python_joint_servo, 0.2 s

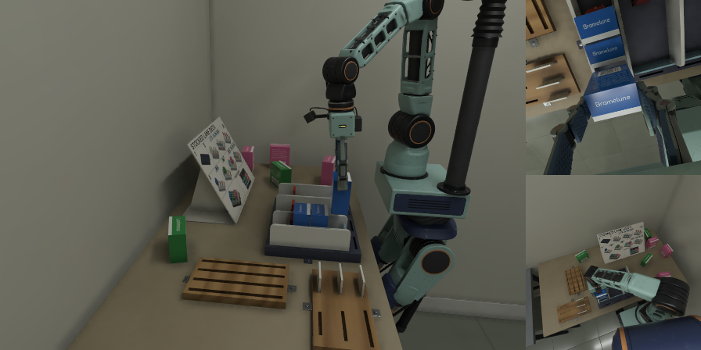R joints -18 1 26 123 4 59 -138, 256 241 211, -10 0 -100, 0 -100 0, 70. Torso joints 392. Base. Camera 365 1211 570, 10 -93 -35, -99 -11 2
arm.servo_j([-0.310, 0.024, 0.454, 2.153, 0.070, 1.037, -2.412])
arm.gripper.move(0.070)
torso.move(0.392)
base.move(0.000, 0.000, 0.000)

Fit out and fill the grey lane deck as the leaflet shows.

arm.servo_j([-0.311, 0.038, 0.454, 2.172, 0.064, 1.005, -2.409])
arm.gripper.move(0.065)
